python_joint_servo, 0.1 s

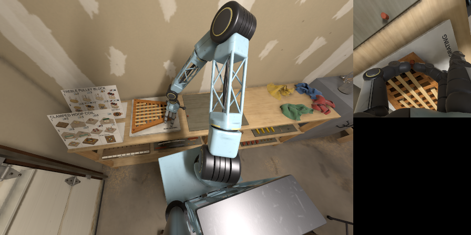R joints 24 47 35 125 -64 28 -76, 570 47 74, 0 -1 -100, -74 67 -1, 5, tips 0 -15 158, 30 105 172, 0 13 160, -30 94 176. Torso joints 652. Base. Head -16 57. Camera 7 184 929, 52 -15 -84, -27 -96 0
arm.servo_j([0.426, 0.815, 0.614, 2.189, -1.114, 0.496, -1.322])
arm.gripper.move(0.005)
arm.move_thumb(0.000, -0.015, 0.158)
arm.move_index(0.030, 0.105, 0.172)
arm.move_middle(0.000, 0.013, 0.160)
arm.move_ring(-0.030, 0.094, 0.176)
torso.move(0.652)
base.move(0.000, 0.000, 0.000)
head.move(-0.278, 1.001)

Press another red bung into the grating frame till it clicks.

arm.servo_j([0.419, 0.821, 0.607, 2.186, -1.121, 0.492, -1.316])
arm.gripper.move(0.000)
arm.move_thumb(0.000, -0.009, 0.154)
arm.move_index(0.030, 0.108, 0.169)
arm.move_middle(0.000, 0.003, 0.155)
